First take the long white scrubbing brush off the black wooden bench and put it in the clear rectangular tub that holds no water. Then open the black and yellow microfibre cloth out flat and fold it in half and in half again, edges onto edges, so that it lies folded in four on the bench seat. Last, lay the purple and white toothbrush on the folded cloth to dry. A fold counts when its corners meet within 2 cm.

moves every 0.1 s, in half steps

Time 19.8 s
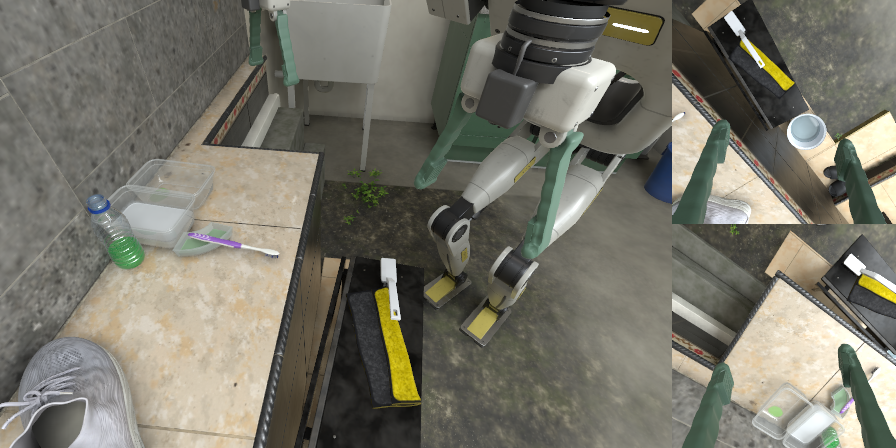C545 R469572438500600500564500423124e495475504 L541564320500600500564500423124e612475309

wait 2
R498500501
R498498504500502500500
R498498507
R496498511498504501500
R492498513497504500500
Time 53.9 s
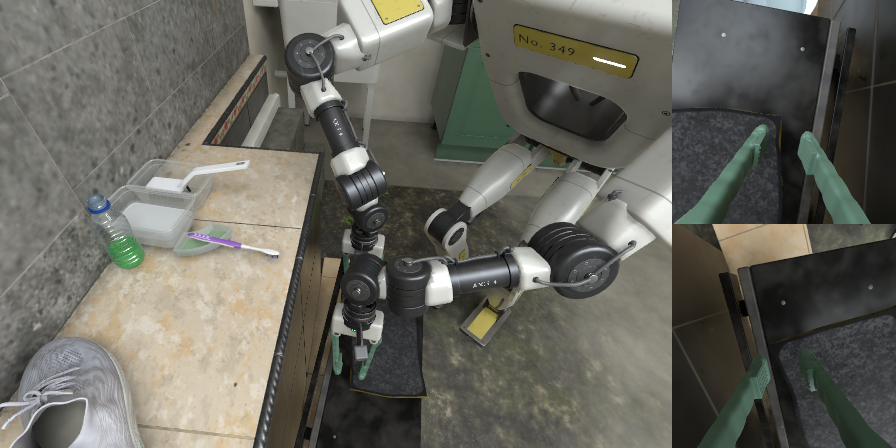C545 R522691390500600500598500479036e489568438 L514691329495597475402500520037e603609343

R496508498500490497494 L510506490499490498489
R495516496499480496500 L518512481499482496500
R495522496499480496500 L517520480499482496500
R496524498500484497500 L514522485499484496500
R497526500 L508524491
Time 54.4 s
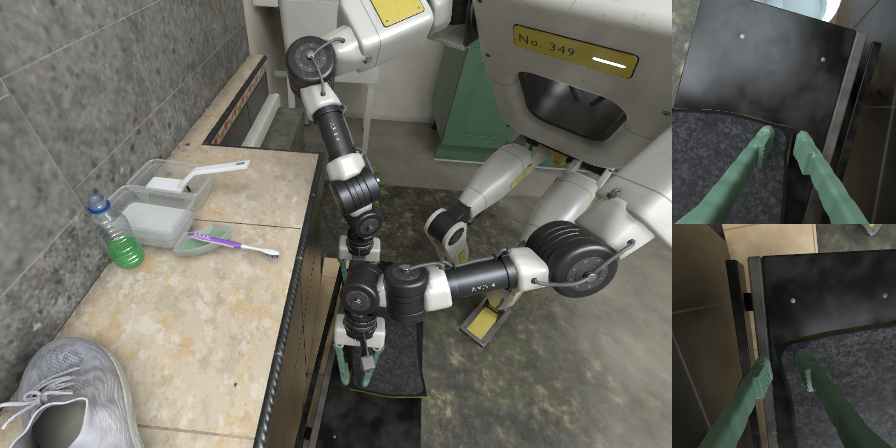C545 R521696389503600500600497493030e489570438 L518695325501597474400503508026e602608343

R500526500500496500500 L502524499
R500516500 L500516500
R500506500
L500502500
hold
hold
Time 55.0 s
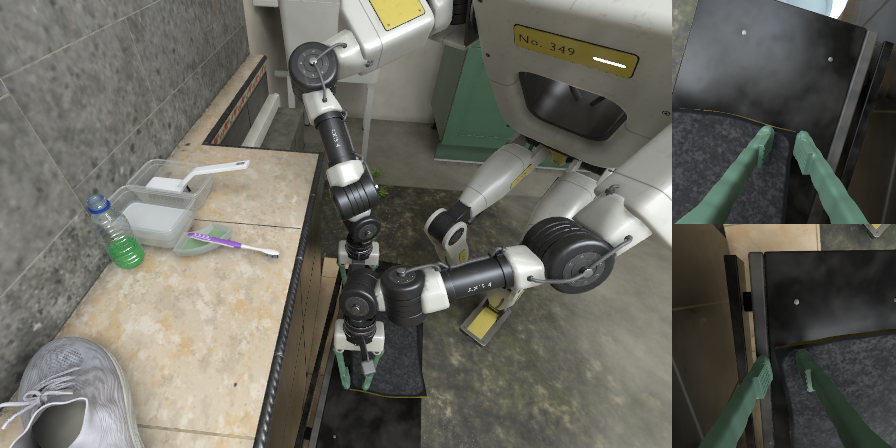C545 R521699389503600500600497495030e490572437 L518698325502596474400504507026e600607344

L500504500
hold
L500504500
R500504500
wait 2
R500504500500502500470 L500504500500500500490
L500504500500500500490
L500506500500500500490
L500504500501500502490
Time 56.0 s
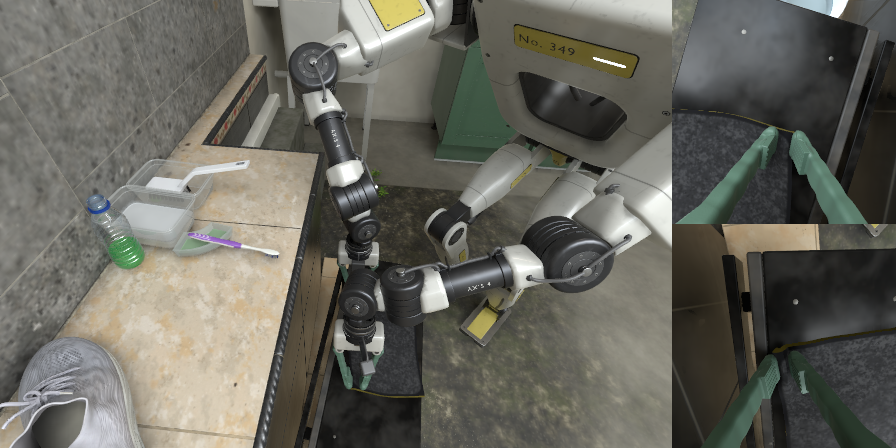C545 R521699389503600500600497494006e491572438 L518698325502596474400504507016e600607344

L500504500501500502492
R500502500 L502504499500498500492
L500504500500500500494
R498504501
hold
L500504500
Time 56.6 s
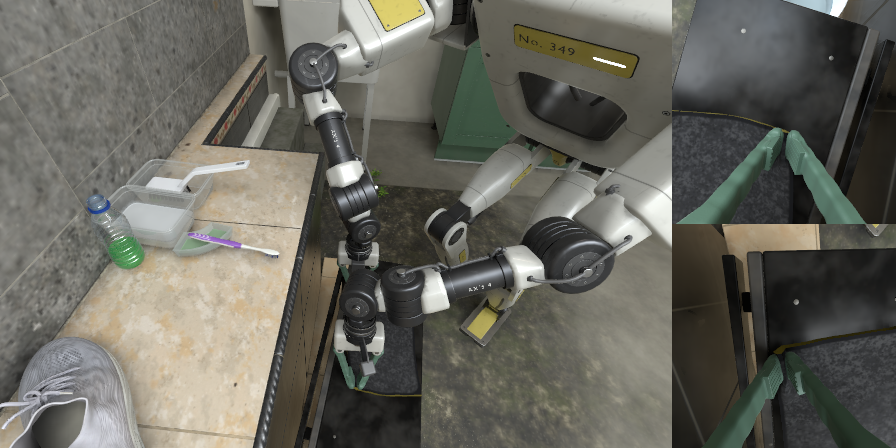C545 R521699389503600500600497494003e491573438 L518699325502597474400503507004e600607344

R500504500 L500506500
hold
hold
hold
L500504500
R500506500
hold
R500504500
hold
hold
hold
hold
hold
hold
hold
hold
L502506499
hold
hold
hold
L500504500
hold
hold
L502506499
hold
hold
hold
hold
hold
R500506500
hold
R500504500
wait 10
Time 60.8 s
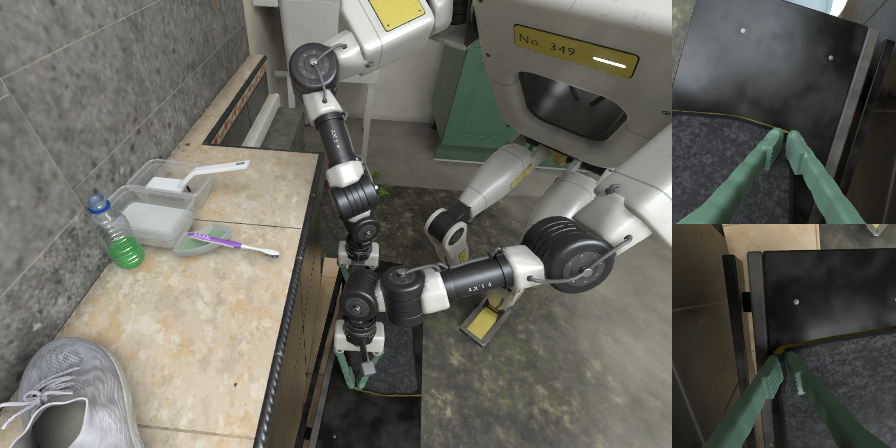C545 R521699389503600500600497494003e491573438 L518699325501597474400503507004e600607344

R507480500500500503500 L506482498500498503500
R516456501499500506500 L514458499499498506500
R524444499500500507500 L525444496500498510500
R532444499500500507500 L532442496500498513500
R540454497503500510500e511476462 L541452494500498517500
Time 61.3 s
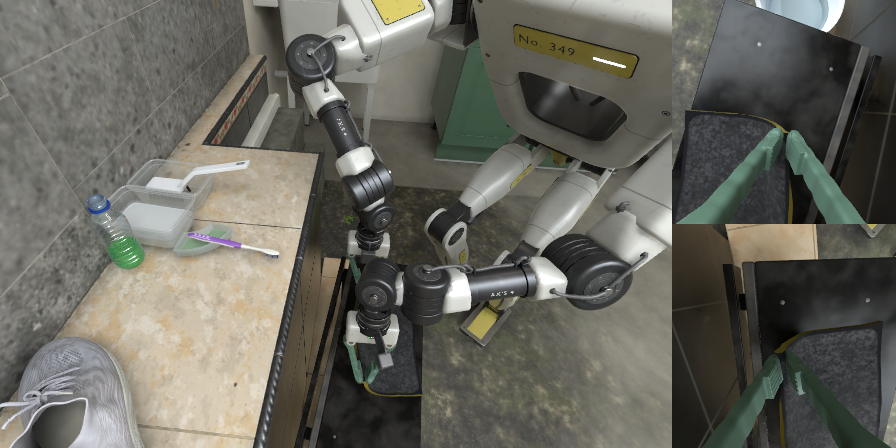C545 R525689389499600499600501494003e489568436 L522688324495596474400496505004e613616341

R548464497502500513500e524482445 L546464495501500522500
R556476498503500518500 L554478492500500527500
R559488498502500519500 L560488493501500532500
R560506497502500519500 L561504494501500532500
R560522497502500519500 L558520494503500530500
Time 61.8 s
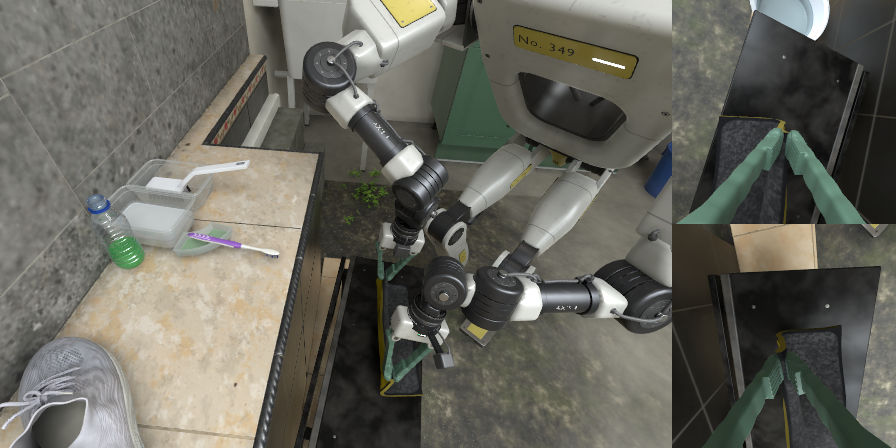C545 R540684389484599500599516494003e500568420 L536683323471592475404471505004e643628337

R553536498502500519500 L552536496502500529500
R546542498502500516500 L545544496502500526500
R536544498501500512500 L533544498502500519500
R523542500499500508500e547530480 L523540498502500513500
R510528500 L514528499500500507500
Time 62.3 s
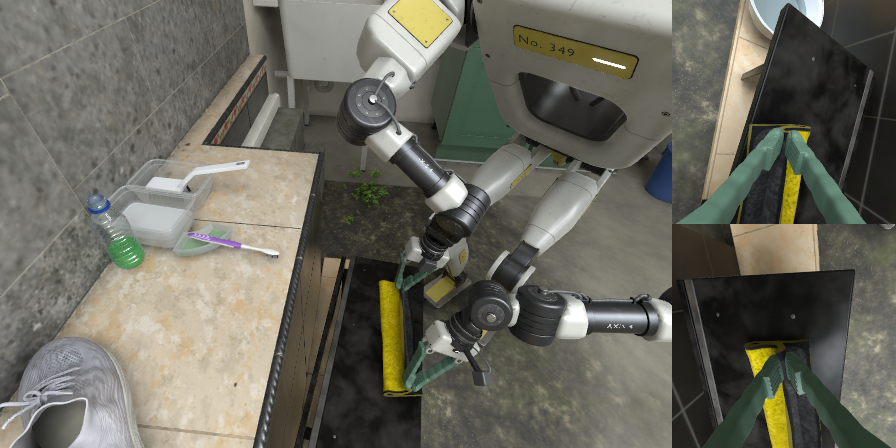C545 R551694388472596502596528494002e518579409 L547694322453585476412453504004e665626325

hold
hold
R500500500
R500500500501500502500
hold
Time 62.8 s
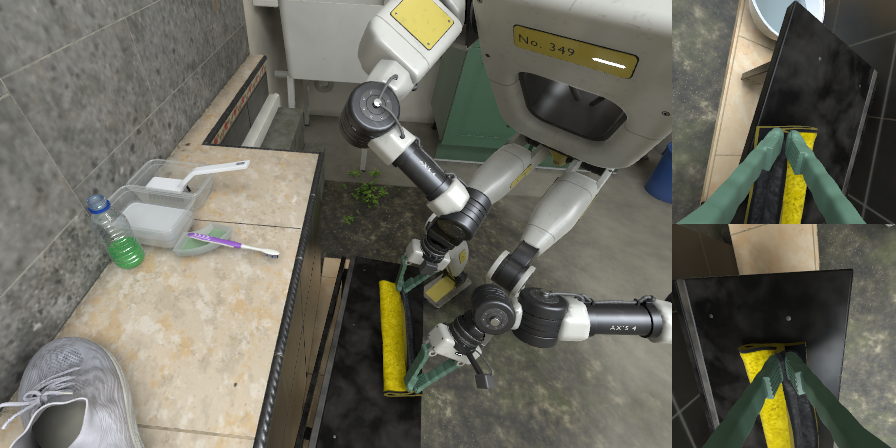C545 R552696388472596501596528494002e519580408 L548695322452584476413452504004e666626325

L500502500
L498502501
hold
hold
hold
hold
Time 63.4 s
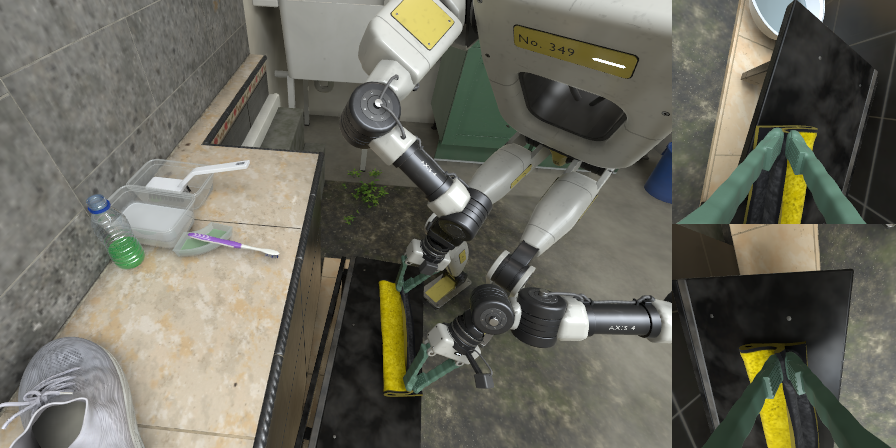C545 R552696388471596502596529494002e519580408 L547695322452584476413452504004e665626325

Le503504510
Le505510524
R500500500500500500533 L500500500500500500537e507514530
R500492500 L502492499500502500500e507510520
R499482498 L502482499e508502507
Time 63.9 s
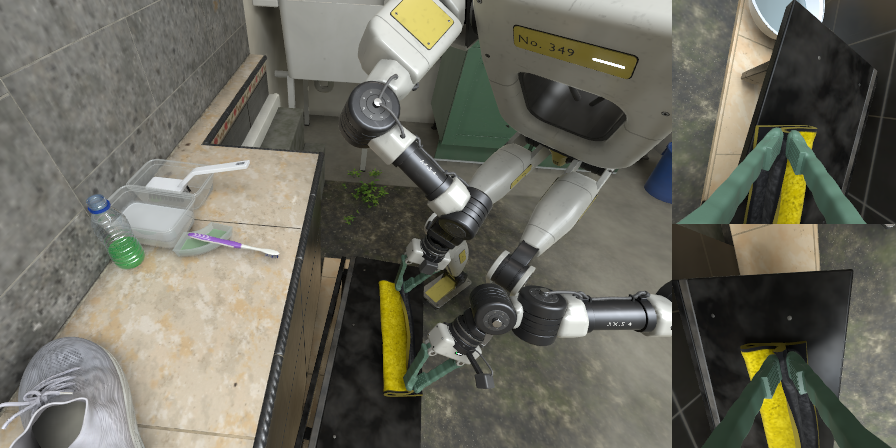C545 R551695388471596502596529494012e519580408 L547694322452585477413452505008e667628330

R500484500 L500482497498502501500e506498501
R501492502 Le503500500
R506482515499500496500 L500482487500500493500
R513460528498498491500e474470505 L500460470501500484500
R505444526501494492500e472440493 L498454471505492484500
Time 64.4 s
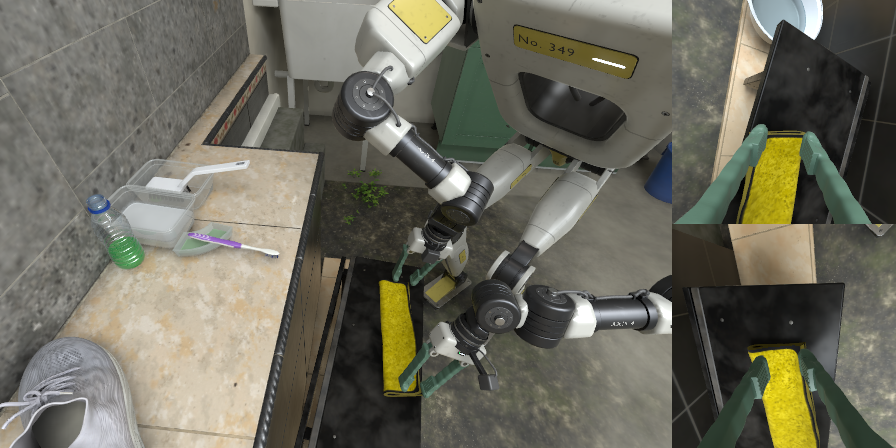C545 R553687392475597500597525495036e515575409 L547687318457587477410457505041e665629332

R488436514506488495500e474430489 L501468484514480489500
R466428498510480500500e478406481 L499482496519472496500
R450420487512472503500e480396483 L498490501520470500500
R444412479514468505500e471422504 L497490502520468500500
R442410479514468505500e466438518 L495490504520468500500
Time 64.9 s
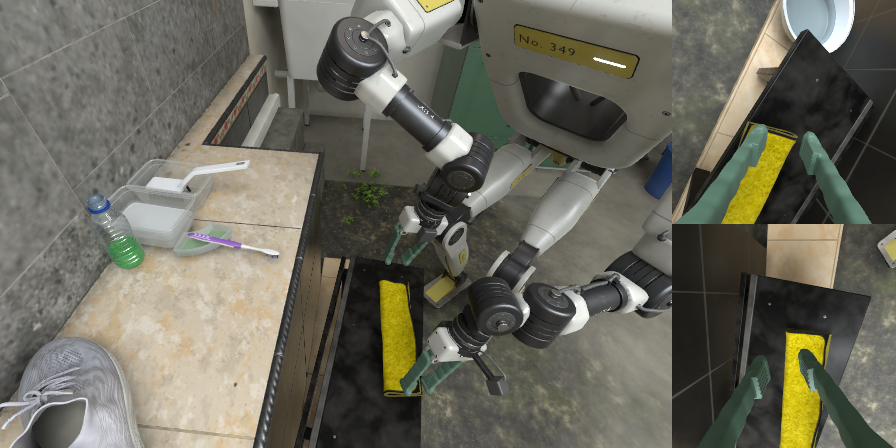C545 R542666390474596503595525519036e508553407 L547682317465592483411461474041e655633349

R440412480514470505500e477416510 L494490505518468501500
R440414480512470506500e491396502 L496492505520468503500
R443412478512468506500e500388503 L496492505520468503500
R442412479514468505500e505386506 L495492506520468500500
R440412480514470505500e510382513 L494492505520468500500
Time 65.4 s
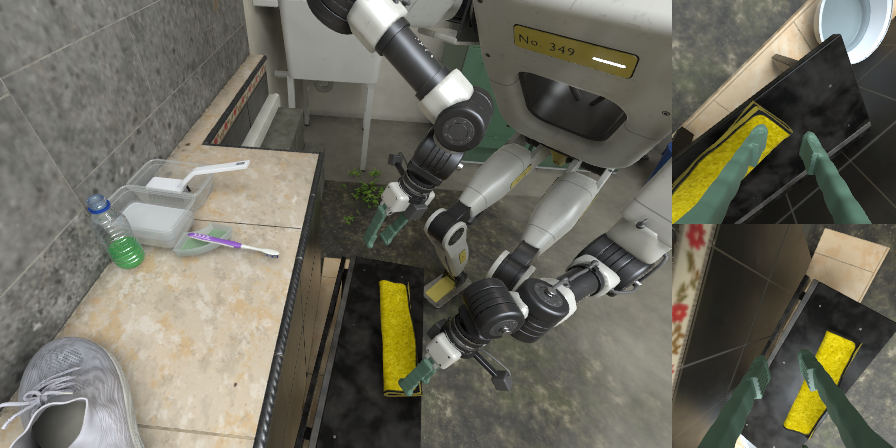C545 R527643384468594506583526549036e505526409 L546681319467594491424468443041e647633361

R443414480514470505500e515390516 L495494504521468502500
R446416478512468506500e511408522 L496494505518468501500
R448424481512468506500e504432525 L496496505518468497500
R448434481512468506500e505442524 L495498504518468494500
R450444483514466505500 L495500506518466494500
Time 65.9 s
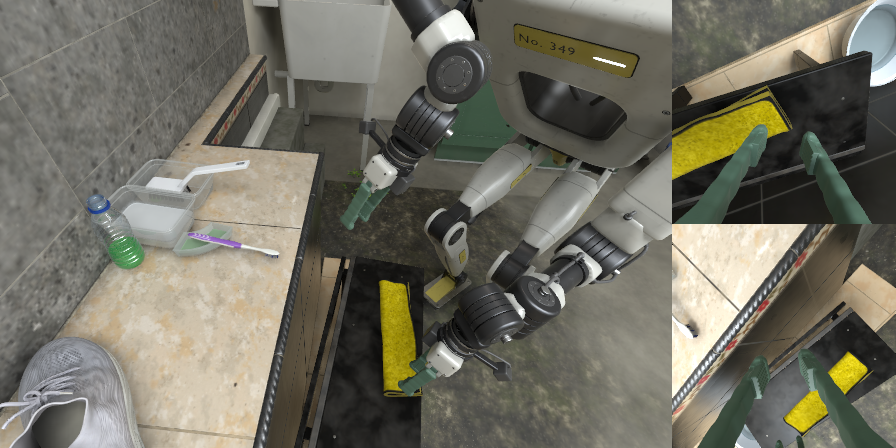C545 R512622379461592506564522574036e508503415 L545680320470595499445482418041e639631367

R443448480514468505500 L498500507518466494500
R432444473514470505500 L494496505516468495500
R421454472514472505500e490486520 L495500506516468495500
R410462467514474505500e489494516 L496504505518468494500
R402478466514474505500e496498505 L496504505519468496500
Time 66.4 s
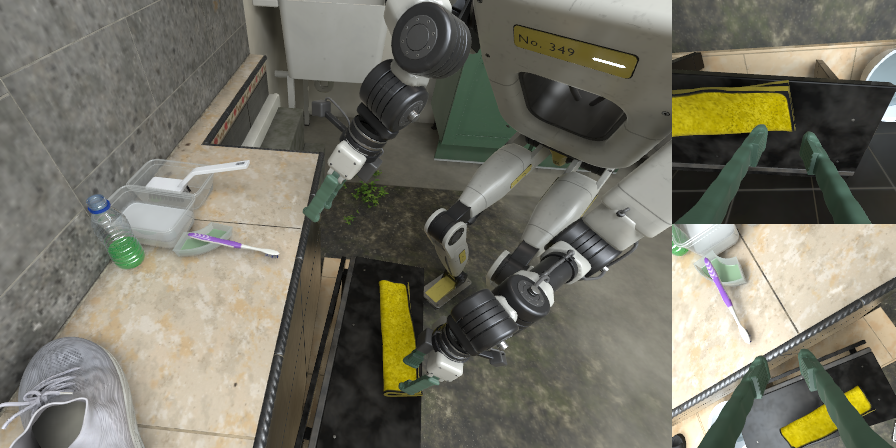C545 R492610372457590507541513590036e506497421 L544680322474596507473499404041e633630368

R398488464515472506500 L496506505519468496500
R402494463515470506500 L495514504516470495500
R408500464516468505500e492530489 L495524504514474495500
R416506471514474505500e488534491 L497538502508484497500
R423514481509482506500e490532493 L498548501503494500500
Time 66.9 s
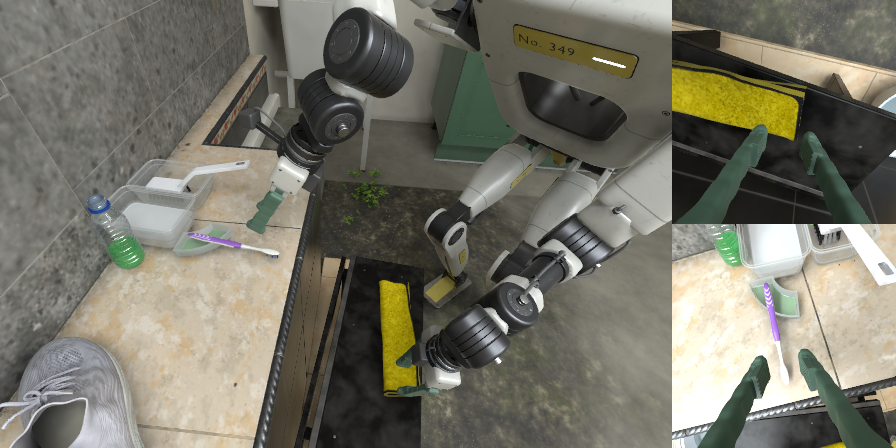C545 R467609363452587508517501598036e505502418 L542686323475596513494512401041e629628369

R434522489505490504500e483538498 L501538502
R448526497e475540506
R468520501498498501500e480530507
R488510501
L502500499
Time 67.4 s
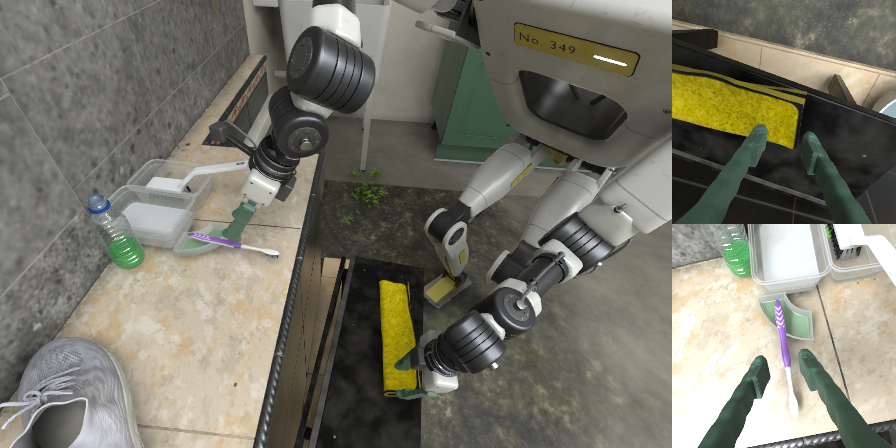C545 R457614362451587507514500599036e501510419 L543690323474596513494512401041e629628370

hold
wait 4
R500500500
hold
hold
L499516498500498500504
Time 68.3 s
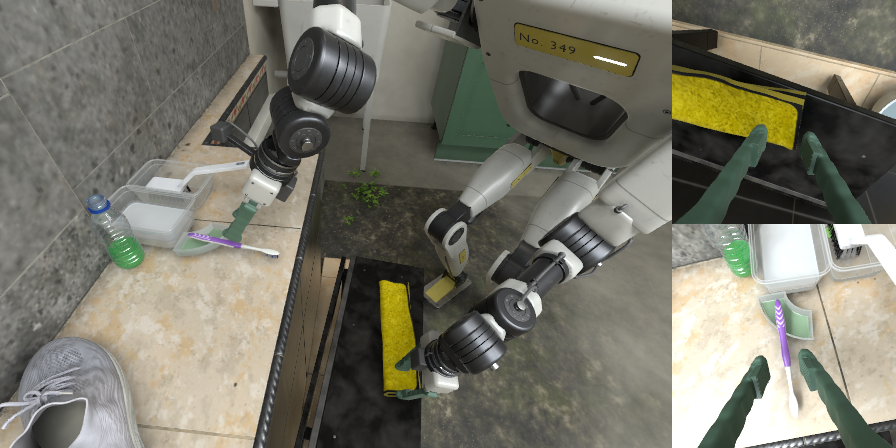C545 R457614362451587507514500599036e501510419 L543690323474596513494512401041e629628370

L499532498500498497500
L499538498
L499532498500500500500
L500520500
hold
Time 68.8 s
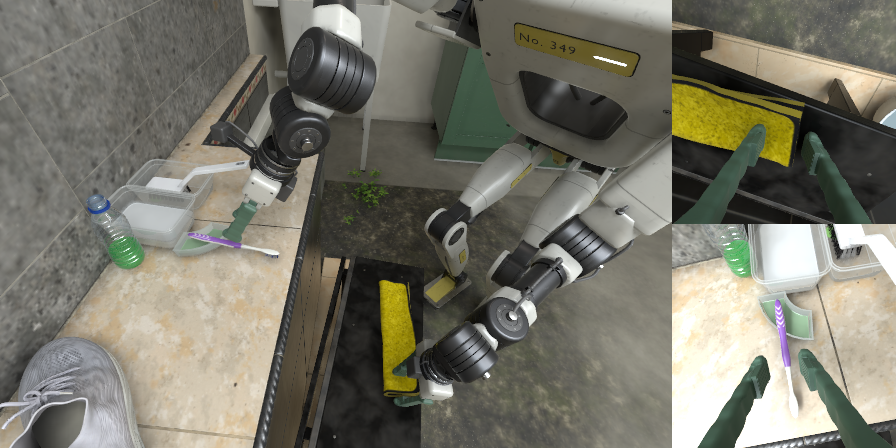C545 R457614362451587507514500599036e501510419 L542697322475596513495512401045e629628368

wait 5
L500504500
L500506500
hold
L501506502
hold
hold
L500506500500500500460
L500506500500500500460
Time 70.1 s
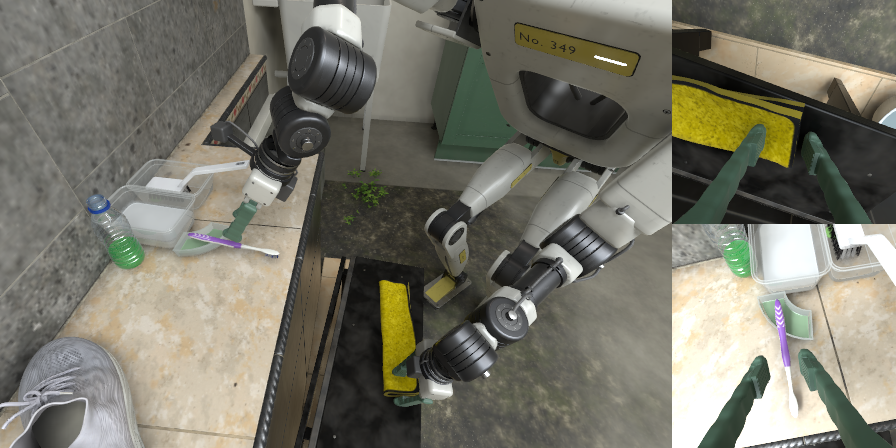C545 R457614363451587507514500599036e501510419 L542698323475596512495511401045e629628368

L501506502502500499460
L501506502503500500460
L500504503501500502490
L500502500500500500490
L500504500500500500495
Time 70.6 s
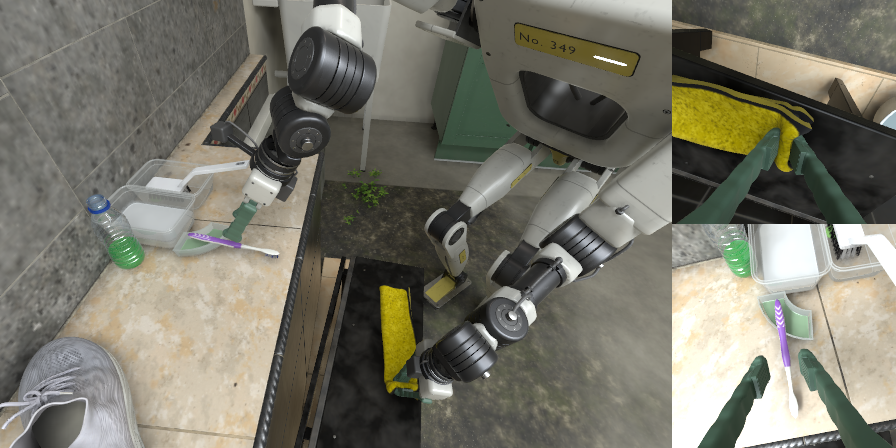C545 R457614363451587507514500599036e501510419 L542698323475596513495512401009e629628368

L499506498
L500506500500500500492
hold
hold
hold
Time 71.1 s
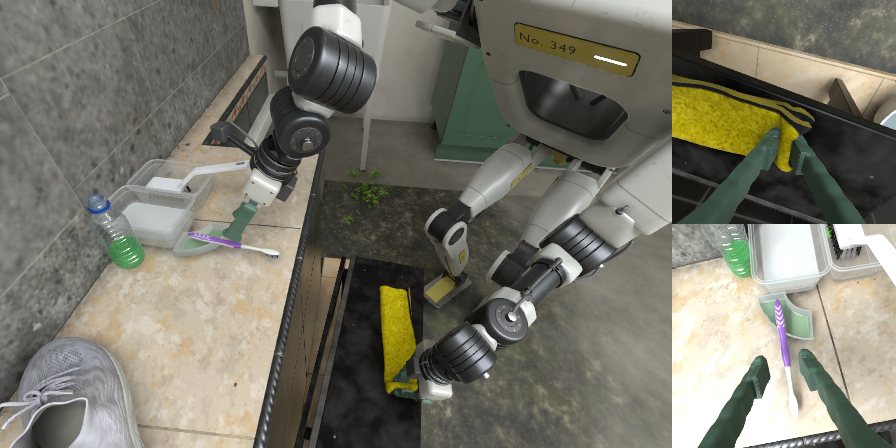C545 R457614363451587507514500599036e501510419 L542698323475596513495512401007e629628368

hold
L502506499
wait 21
L502508499
hold
L502506499
hold
hold
hold
hold
hold
hold
hold
hold
hold
hold
L502504499
L502506499
hold
hold
hold
L503482510492500499500
L502458523483500500500
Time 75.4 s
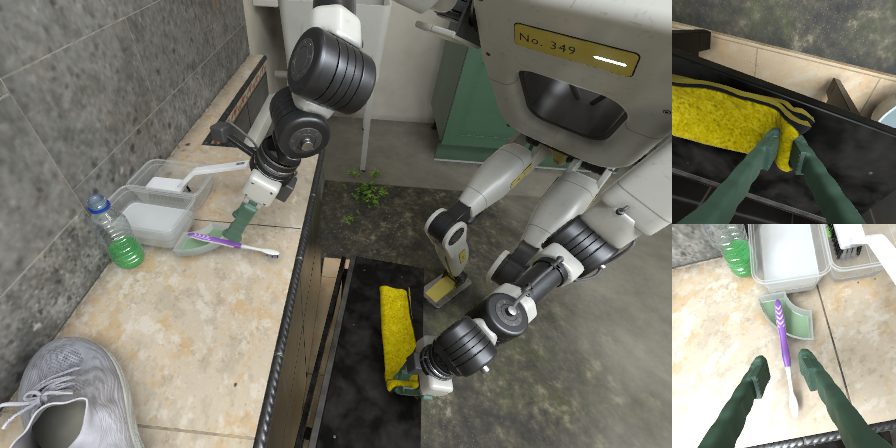C545 R457614362451587507514500599036e501510419 L543696324475596509495508400007e631628369

L501440534478500501500
L502434539478500501500
L502438546478500501500
L501444554477502502500
L502452559476502501500
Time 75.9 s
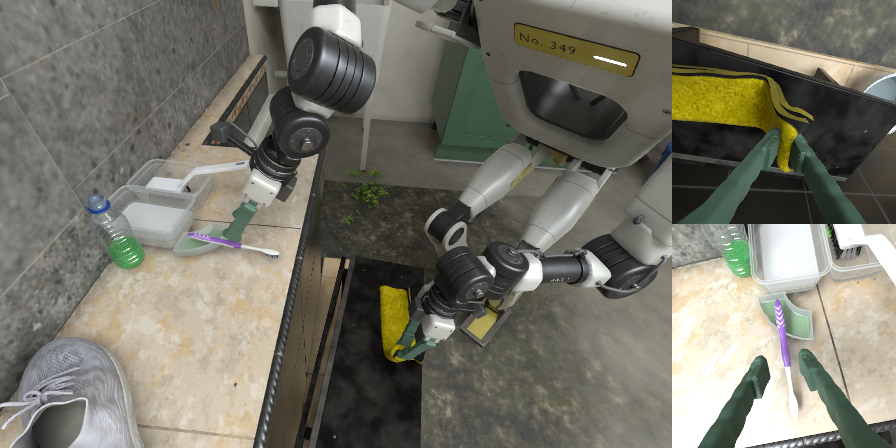C545 R457614362451587507514500599036e501510419 L543680337474596488495486401007e646632359

L503458563476500501500e513494400
L503466568477500502500
L504474572476502501500
L503490570476502501500e445466436
L502510566473500500500e431466465
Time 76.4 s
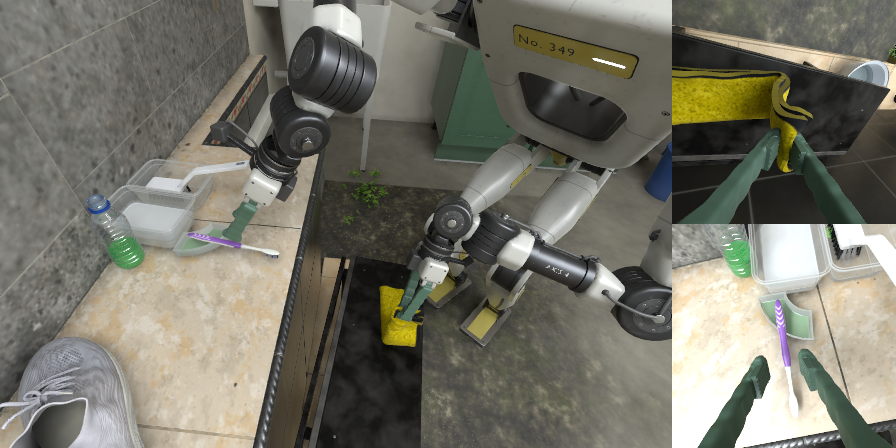C545 R457614362451587507514500599036e501510419 L544674355472590465495463407006e641626334

L503526563473500500500e421468485
L501536562473500500500e418470507
L501540562473500500500
L502542559471500502500
L503544558477500500500
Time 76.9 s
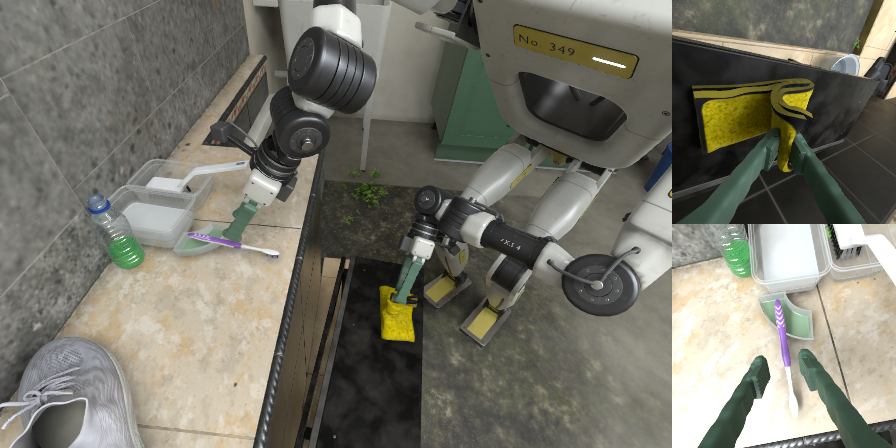C545 R457614362451587507514500599036e501510419 L545685371471576442496439421006e619618337

L502546556484500499500
L502544549492500499500
L503538538494500499500
L501524522497502500500
hold
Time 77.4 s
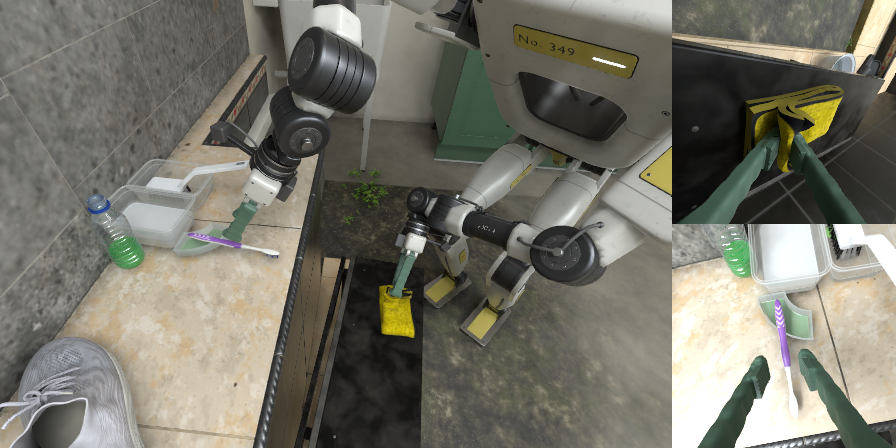C545 R457614363451587507514500599036e501510419 L546694381471571436496433426006e612618352

hold
hold
L501486504501500502530
L502476509
L499482506
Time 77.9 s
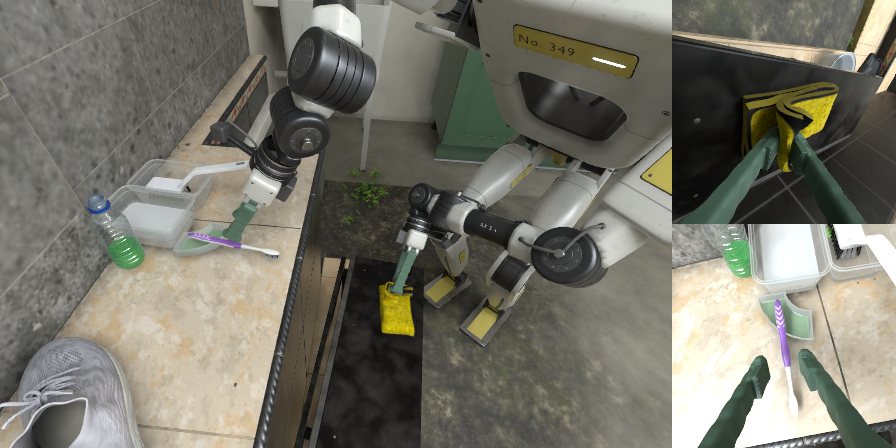C545 R457614362451587507514500599036e501510419 L546690382470572437496433426012e612618351

L499492506
L501484522
L504468545503498500500
L505446554510500500500
L510430543516500498500
